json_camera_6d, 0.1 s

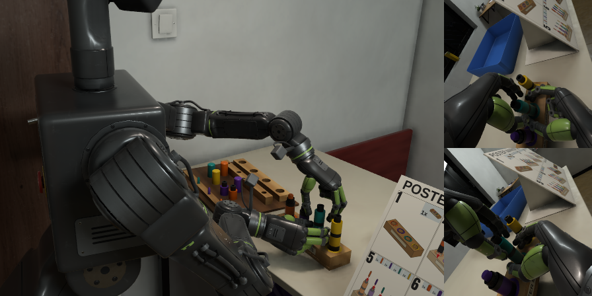R 228 194 1134, 79 8 61, 56 31 -77, 34, tips 16 21 124, 23 71 125, 7 71 125, -10 41 60, -22 40 55. L 233 154 1124, -2 93 36, -91 -16 38, 36, tips 15 -21 125, 24 -72 126, 6 -72 125, -10 -40 65, -22 -40 58. Base. Camera 1405, 2 -93 -36
{"right": {"position": [0.228, 0.194, 1.134], "rotation": [0.246, -0.949, -0.198, 0.560, 0.306, -0.769], "gripper": 0.034, "thumb": [0.016, 0.021, 0.124], "index": [0.023, 0.071, 0.125], "middle": [0.007, 0.071, 0.125], "ring": [-0.010, 0.041, 0.060], "little": [-0.022, 0.040, 0.055]}, "left": {"position": [0.233, 0.154, 1.124], "rotation": [-0.415, 0.320, -0.852, -0.910, -0.165, 0.381], "gripper": 0.036, "thumb": [0.015, -0.021, 0.125], "index": [0.024, -0.072, 0.126], "middle": [0.006, -0.072, 0.125], "ring": [-0.010, -0.040, 0.065], "little": [-0.022, -0.040, 0.058]}, "base": [0.000, 0.000, 0.000]}

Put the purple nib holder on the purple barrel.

{"right": {"position": [0.217, 0.194, 1.125], "rotation": [0.247, -0.949, -0.198, 0.560, 0.307, -0.769], "gripper": 0.034, "thumb": [0.015, 0.022, 0.125], "index": [0.023, 0.071, 0.125], "middle": [0.007, 0.071, 0.125], "ring": [-0.010, 0.041, 0.064], "little": [-0.021, 0.039, 0.056]}, "left": {"position": [0.234, 0.153, 1.123], "rotation": [0.017, 0.358, -0.934, -1.000, -0.012, -0.023], "gripper": 0.036, "thumb": [0.016, -0.021, 0.125], "index": [0.024, -0.073, 0.126], "middle": [0.006, -0.072, 0.125], "ring": [-0.010, -0.040, 0.066], "little": [-0.022, -0.040, 0.059]}, "base": [0.000, 0.000, 0.000]}
